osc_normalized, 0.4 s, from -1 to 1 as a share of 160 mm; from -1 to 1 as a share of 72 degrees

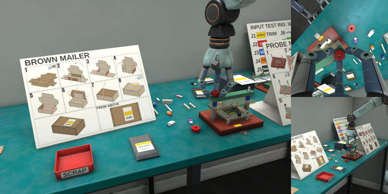R 379 74 131, 0 0 -100, 93 37 0, 35, tips 0 -25 147, 22 13 147, -22 13 147. Base. Camera -232 486 424, 89 -24 -39, -28 -96 -5

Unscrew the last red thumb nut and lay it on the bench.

[0.000, 0.000, 0.000, -0.002, 0.001, -0.705, 0.51, 0.000, 0.000, 0.000, 0.000, 0.000, 0.000, 0.000, 0.000, 0.000, 0.000, 0.000, 0.000]
